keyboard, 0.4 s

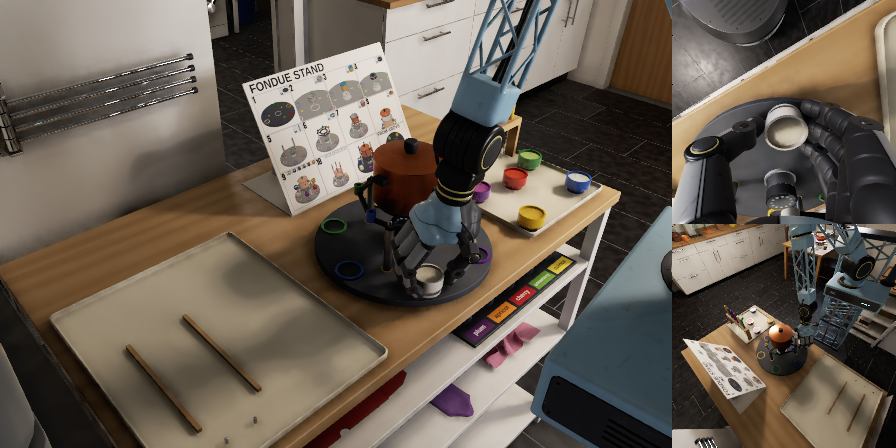R 173 678 809, -11 99 4, -97 -10 -21, 53, tips 0 -37 176, 30 30 177, 0 39 178, -30 30 177. Camera 727, 0 57 82, 100 0 0

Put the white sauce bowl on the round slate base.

> r23 z14 thumb 0 -8 0 index 0 12 0 middle 0 9 0 ring 0 12 0
